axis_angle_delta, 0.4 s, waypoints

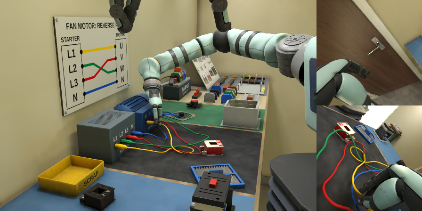R 473 -383 52, 0 0 -100, -6 100 0, 3, tips 14 29 105, 21 44 106, 6 44 106. L 467 311 392, 0 0 -100, -100 0 0, 80, tips 13 6 104, 18 -86 105, 3 -86 105. Base. Camera 488 601 391, -2 -96 -27, -100 2 -1

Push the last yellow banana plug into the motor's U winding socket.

right position: 0.7 -0.4 0.0; rotation: -0.03 -0.22 -0.97 0.5; gripper: 0.0; thumb: 0.5 4.3 -2.8; index: -0.9 -2.4 -1.3; middle: -0.3 -2.1 -1.5
left position: 0.1 -0.1 0.0; rotation: 0.76 0.48 0.45 0.3; thumb: 0.0 0.0 0.0; index: 0.0 0.0 0.0; middle: 0.0 0.0 0.0
base: 0.0 0.0 0.0
